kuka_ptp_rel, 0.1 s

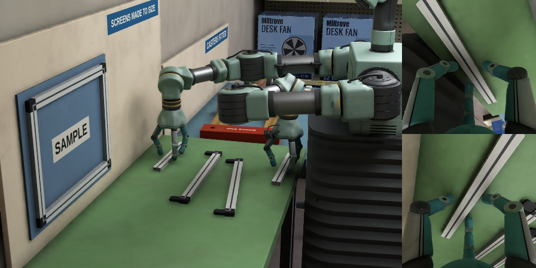R joints 86 6 -92 44 -123 103 15, 647 -74 870, 0 0 -100, -99 15 0, 58, tips 0 -40 147, 32 18 147, -30 17 147. L joints 86 6 -96 130 -132 107 82, 279 -21 873, 0 0 -100, 99 -15 0, 51, tips 0 37 146, 28 -16 146, -27 -16 146. Torso joints 332. Base. Camera 241 1811 1581, 15 -93 -32, -99 -16 0

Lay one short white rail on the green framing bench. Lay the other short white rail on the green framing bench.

R: PTP_REL {A1 0.03, A2 2.57, A3 1.16, A4 7.42, A5 -1.59, A6 -1.78, A7 5.62}
R: GRIP(34.2)
R: SET_thumb({thumb_x 0.0, thumb_y 4.2, thumb_z -1.0})
R: SET_index({index_x -4.6, index_y -2.5, index_z -1.4})
R: SET_middle({middle_x 4.9, middle_y -1.9, middle_z -1.5})
L: PTP_REL {A1 1.20, A2 2.73, A3 0.85, A4 1.29, A5 0.29, A6 -0.18, A7 -0.82}
L: GRIP(29.8)
L: SET_thumb({thumb_x 0.0, thumb_y -1.8, thumb_z -0.5})
L: SET_index({index_x -1.3, index_y 0.7, index_z -0.1})
L: SET_middle({middle_x 1.4, middle_y 0.8, middle_z -0.1})
